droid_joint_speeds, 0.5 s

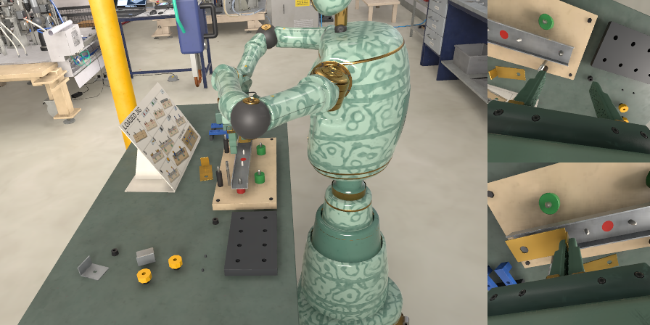R joints 100 6 -109 97 -112 84 -130, 394 24 976, 0 0 -100, -28 96 0, 3. L joints 111 70 -101 135 -118 108 -131, 331 279 1084, 0 -1 -100, -34 94 0, 72. Torso joints 382. Base. Camera -122 1354 1693, 32 -80 -50, -94 -32 -8

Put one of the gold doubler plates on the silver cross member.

[-0.10, -0.02, -0.06, -0.06, -0.06, -0.08, 0.03, 1.00, 0.00, 0.00, 0.00, 0.00, 0.00, 0.00, 0.00, 0.35, 0.000, 0.000, 0.000, 0.000]
